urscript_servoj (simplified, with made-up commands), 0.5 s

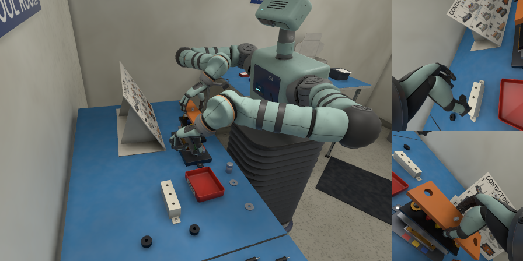R joints 91 34 -62 122 105 -136 147, 437 3 187, 0 0 -100, 100 1 0, 49, tips 13 8 105, 17 70 105, 3 70 106. L joints 85 85 -70 106 110 -58 23, 546 262 187, 0 0 -100, -82 57 0, 26, tips 13 -13 90, 13 -66 92, 5 -36 63. Torso joints 204. Base. Camera 732 786 619, -32 -78 -53, -94 33 7
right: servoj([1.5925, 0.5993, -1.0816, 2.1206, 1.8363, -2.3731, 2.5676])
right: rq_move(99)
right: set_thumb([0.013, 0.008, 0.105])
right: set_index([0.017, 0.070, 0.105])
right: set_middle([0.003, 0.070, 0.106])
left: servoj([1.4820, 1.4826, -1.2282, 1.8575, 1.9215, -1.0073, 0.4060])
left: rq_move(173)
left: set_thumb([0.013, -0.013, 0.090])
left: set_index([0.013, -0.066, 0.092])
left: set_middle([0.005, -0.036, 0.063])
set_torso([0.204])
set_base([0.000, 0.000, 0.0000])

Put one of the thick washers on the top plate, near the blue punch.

right: servoj([1.5832, 0.5879, -1.0941, 2.1184, 1.8155, -2.3686, 2.5710])
right: rq_move(145)
right: set_thumb([0.015, 0.049, 0.092])
right: set_index([0.017, 0.043, 0.099])
right: set_middle([0.004, 0.055, 0.102])
left: servoj([1.3386, 1.6568, -1.2029, 2.1346, 1.9036, -0.8531, 0.2492])
left: rq_move(172)
left: set_thumb([0.013, -0.012, 0.090])
left: set_index([0.013, -0.066, 0.091])
left: set_middle([0.005, -0.037, 0.063])
set_base([0.000, 0.000, 0.0004])
